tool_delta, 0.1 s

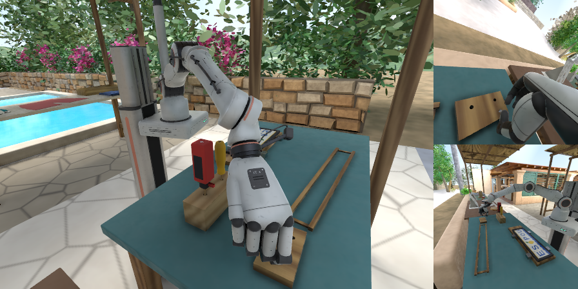R 88 375 320, 0 100 1, 17 1 -98, 6, tips 25 47 154, 25 87 157, 9 61 105, -14 57 94, -30 56 85. Base. Camera 419, -1 39 92, 100 4 0

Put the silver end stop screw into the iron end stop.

R500500520500500500499t500500500i500500500m500500500r499500500l500499500 B500500500
